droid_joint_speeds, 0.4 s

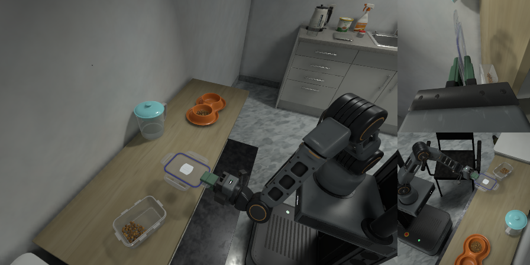R joints -49 36 112 63 -73 62, 520 291 113, 99 -16 -2, -2 0 -100, 7. Torso joints 437. Camera 398 670 675, 28 -69 -67, -92 -39 3

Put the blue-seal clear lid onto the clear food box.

[0.21, -0.10, 0.05, -0.81, 0.47, 0.25, 1.00, 0.000]
